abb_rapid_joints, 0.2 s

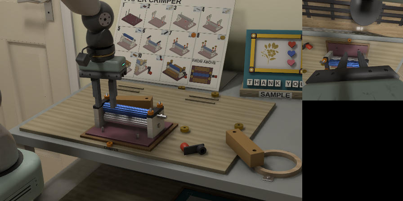R joints 24 3 -3 137 1 39 -38, 324 -146 122, 1 0 -100, -17 99 0, 30. Torso joints 470. Camera -659 -831 611, 81 45 -38, 47 -88 -5
MoveAbsJ [24.3,3.3,-3.2,137.0,0.9,39.3,-38.0], vmax, fine, tool0;
g_MoveTo 29.9;
Set_torso [470.3];

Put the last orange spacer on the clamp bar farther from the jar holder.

MoveAbsJ [26.4,6.7,-5.2,140.7,1.3,32.6,-37.9], vmax, fine, tool0;
